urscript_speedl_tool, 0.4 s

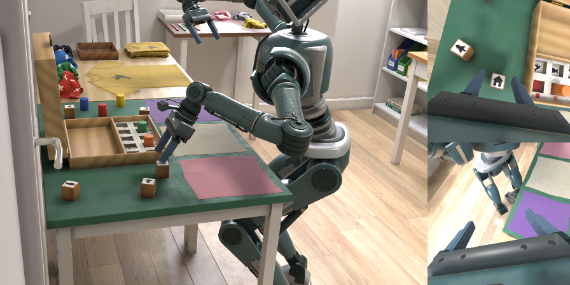R 8 516 2166, 52 74 -41, -61 -1 -79, 110. L -110 689 1444, -49 86 -14, -28 0 96, 58. Base. Camera 1525, 2 41 91, 100 -6 0

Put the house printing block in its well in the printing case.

speedl(in_tool([0.000, 0.000, 0.000, 0.00, 0.00, 0.00]), a=5) # right
rq_move(0) # right
speedl(in_tool([-0.042, 0.006, 0.067, -0.01, 0.00, 0.06]), a=5) # left
rq_move(128) # left
set_base([0.000, 0.000, 0.000])
